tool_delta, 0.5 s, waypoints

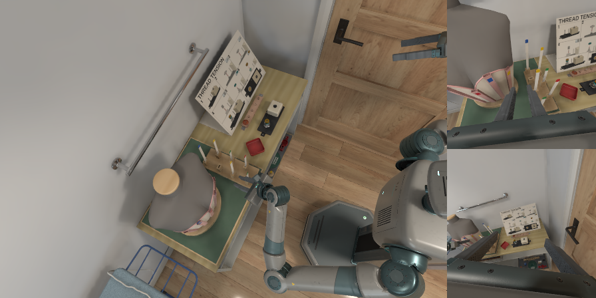R 561 940 762, -80 50 32, 54 38 75, 128. L -87 1265 358, -61 67 42, 55 -1 83, 30. Base. Camera 1571, -12 92 38, 99 13 0

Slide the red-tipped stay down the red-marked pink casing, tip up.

R500500500500500500500 L478646548510498493500 B500500500
